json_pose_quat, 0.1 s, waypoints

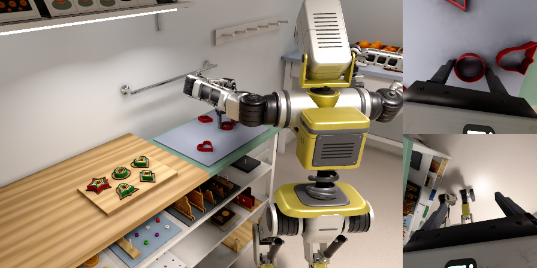R 336 -224 201, 0 0 -100, 0 -100 0, 110. L 514 254 26, 0 0 -100, 43 -90 -1, 75. Base. Camera -902 410 722, 88 -2 -47, -3 -100 -3
{"right": {"position": [0.336, -0.224, 0.201], "rotation": [0.000, -1.000, 0.001, 0.000], "gripper": 0.110}, "left": {"position": [0.514, 0.254, 0.026], "rotation": [0.002, -0.975, -0.220, 0.001], "gripper": 0.075}, "base": [0.000, 0.000, 0.000]}

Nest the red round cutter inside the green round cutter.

{"right": {"position": [0.336, -0.223, 0.201]}, "left": {"position": [0.513, 0.254, 0.025], "rotation": [0.002, -0.975, -0.222, 0.001]}, "base": [-0.001, 0.000, 0.000]}
